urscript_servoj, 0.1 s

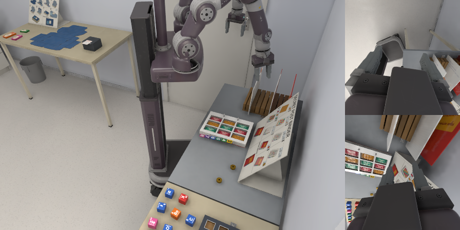R joints -12 28 17 110 -18 17 -70, 450 -125 279, 17 -6 -98, 97 16 16, 46. L joints 30 17 32 97 0 34 27, 382 371 297, 0 0 -100, 84 -55 0, 94. Torso joints 835. Base. Camera 56 -1239 1016, -5 75 -66, 100 3 -5
servoj([-0.2140, 0.4835, 0.2891, 1.9204, -0.3158, 0.3046, -1.2163]) # right
rq_move(130) # right
servoj([0.5158, 0.2922, 0.5663, 1.6955, 0.0033, 0.5874, 0.4699]) # left
rq_move(0) # left
set_torso([0.835])
set_base([0.000, 0.000, 0.0000])

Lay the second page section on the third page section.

servoj([-0.1835, 0.4407, 0.4216, 1.8876, -0.5216, 0.1451, -0.8726]) # right
servoj([0.5160, 0.2912, 0.5664, 1.6964, 0.0030, 0.5872, 0.4700]) # left
set_base([0.000, 0.000, 0.0001])
